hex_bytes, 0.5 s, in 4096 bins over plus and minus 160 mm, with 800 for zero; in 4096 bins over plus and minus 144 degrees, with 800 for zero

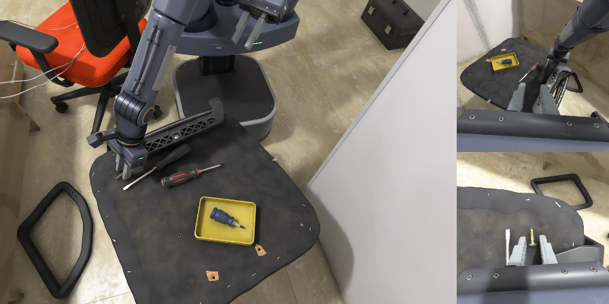R -255 714 356, -30 91 -27, -67 0 74, 24. L 59 438 576, -44 57 -69, -85 0 53, 26. Camera 1275, 5 86 51, 100 -6 0

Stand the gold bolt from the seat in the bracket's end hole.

7FD7FC800800800800D29800800800800800800C2A
